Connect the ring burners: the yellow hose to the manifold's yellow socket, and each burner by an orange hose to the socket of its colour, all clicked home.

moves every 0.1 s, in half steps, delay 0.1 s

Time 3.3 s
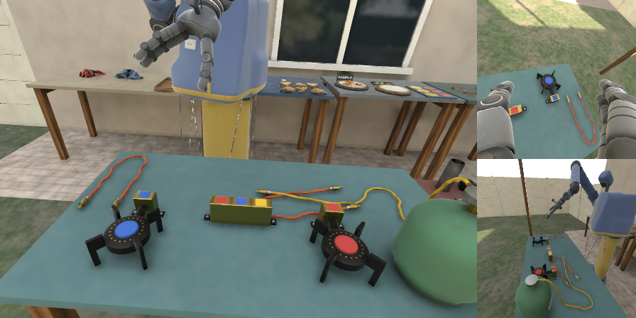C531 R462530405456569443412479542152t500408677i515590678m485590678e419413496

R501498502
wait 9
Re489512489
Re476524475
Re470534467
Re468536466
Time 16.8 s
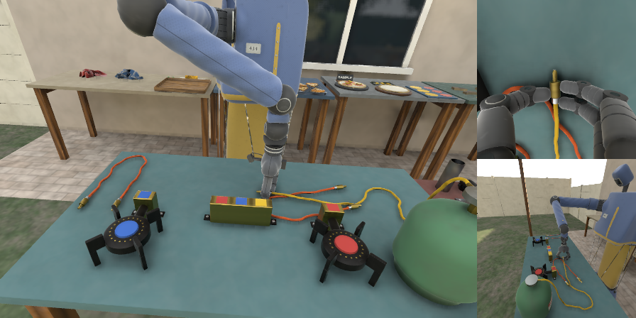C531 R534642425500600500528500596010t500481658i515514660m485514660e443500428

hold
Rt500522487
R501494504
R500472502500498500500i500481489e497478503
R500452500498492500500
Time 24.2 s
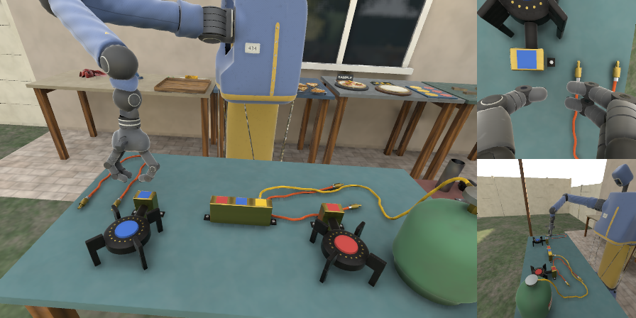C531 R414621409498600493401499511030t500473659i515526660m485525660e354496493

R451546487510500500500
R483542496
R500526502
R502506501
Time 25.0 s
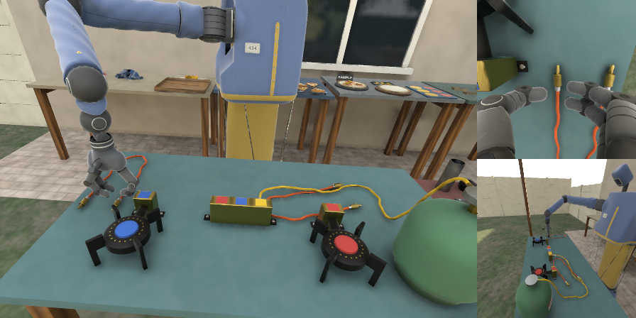C531 R405632406500600500401500511030t500473659i515526660m485525660e355500490

hold
hold
R502494501
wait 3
R499516502
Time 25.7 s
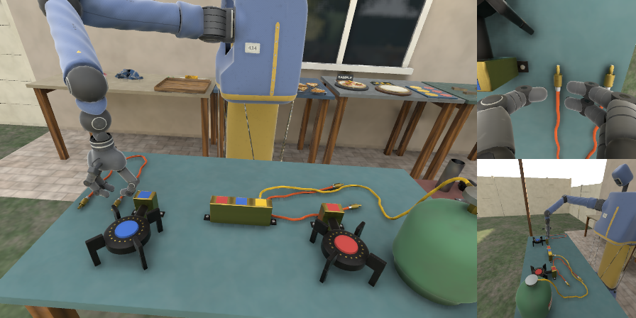C531 R405632406500600500401500511030t500473659i515526660m485525660e355500490

R498536500498500500500e502530493
R498540499e498542499
R500532500t500504500i500496500m500496500
R500522502t500505500i500495500m500495500
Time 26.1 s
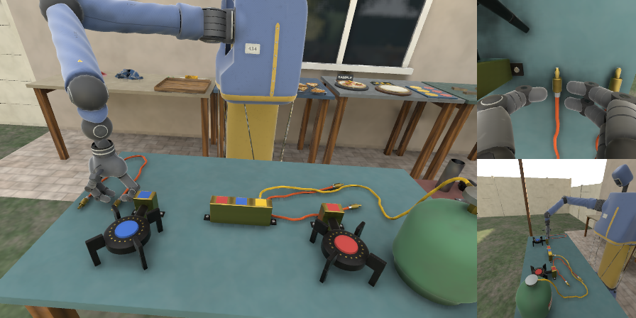C531 R405638406500600500401500510030t500473659i515526660m485525660e355505490

R502510501i500495500m500495500
R503502503t500503500i500495500m500495500
Rt500503500i500495500m500495500
Rt500503500i500495500m500495500
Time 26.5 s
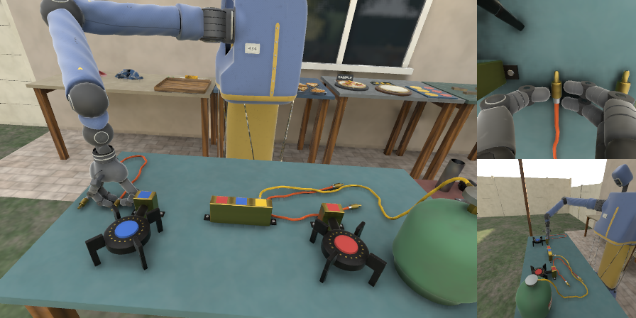C531 R405642406500600500401500511019t500478659i515520660m485520660e355507489

Rt500503500i500495500m500495500
Rt500499500i500499500m500495500
Rt500503497i500497498m500497498
Rt500513492i500490494m500491494
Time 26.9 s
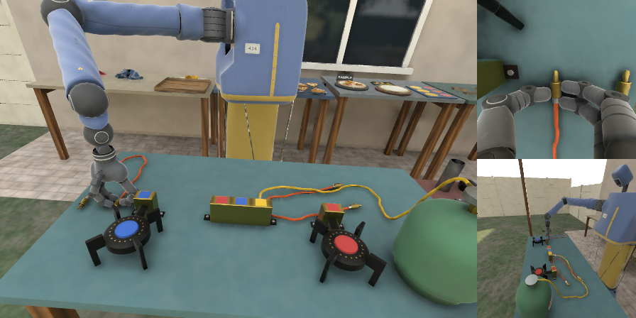C531 R404642406500600500401500511013t500480659i515516660m485515661e355507489

Rt500521487i500484491m500486491
R502492501t500521487i500483491m500484491
R502472501t500521487i500482490m500482490
R506448507i500481490
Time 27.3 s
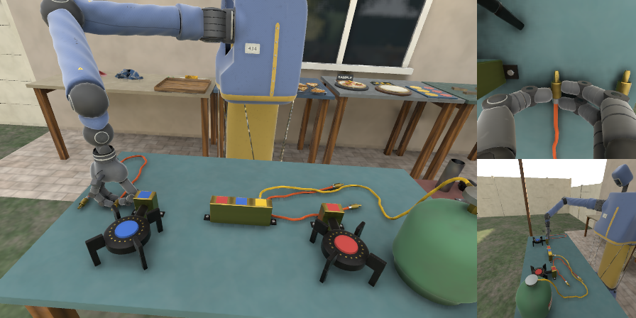C531 R405642406500600500401500511009t500483657i515515659m485514659e355507489

R525430525t500521487
R550426543
R578452557
R599482556502502500500e515492478
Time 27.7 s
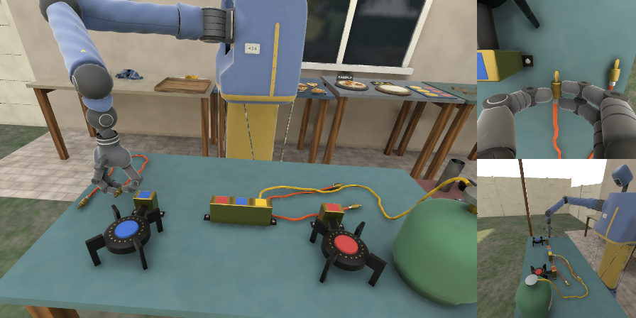C531 R410629411500600499401500511009t500483657i515515659m485514659e353503494

R602502528
R591510500
R560522493504500499500
R528528497
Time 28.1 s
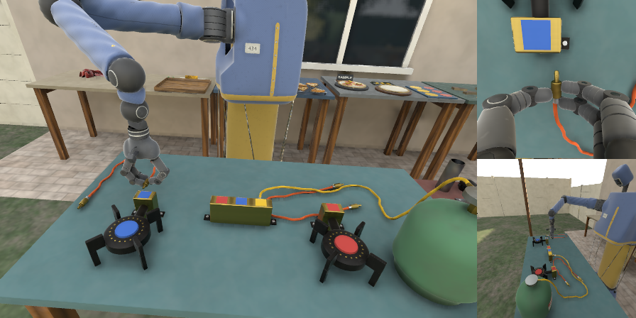C531 R432629417500600500401500511009t500483657i515515659m485514659e360502483

R509518502
hold
hold
hold
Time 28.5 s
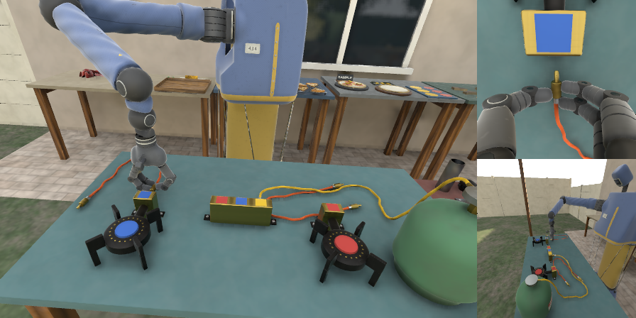C531 R434633416500600501401500512009t500483657i515515659m485514659e361503482

R505496488
R507498478
R505498478
R502498483
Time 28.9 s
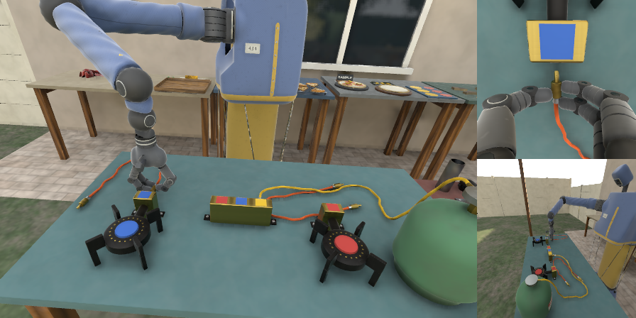C531 R434633413500600501401500511009t500483657i515515659m485514659e362503479

R501496487
R501496487
R501496487e510496489
R501496487
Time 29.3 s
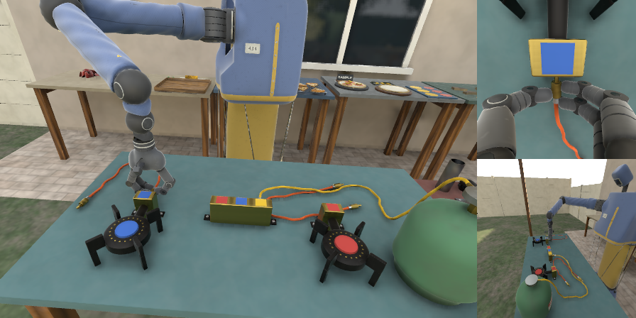C531 R434633410500600501401500512009t500483657i515515660m485514659e364503478

R502494485
R501496481500500500500
R501496479
R502494477
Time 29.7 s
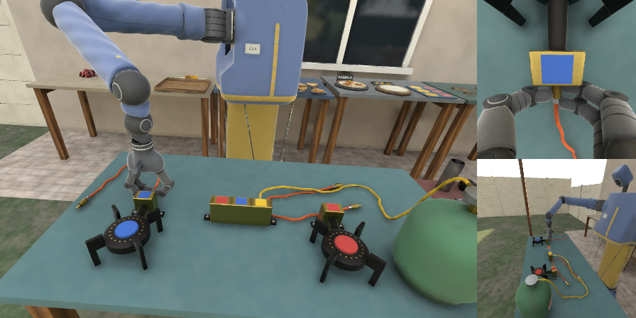C531 R434633407500600501401500511009t500483657i515515660m485514660e365503476

R502494477
R501496481
R501494489
R503494497
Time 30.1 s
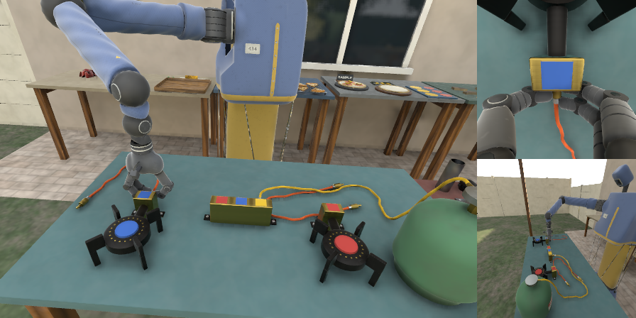C531 R434633406500600501401500512009t500483657i515515660m485514660e366503475

R502494501
R503494505
R503494505
hold
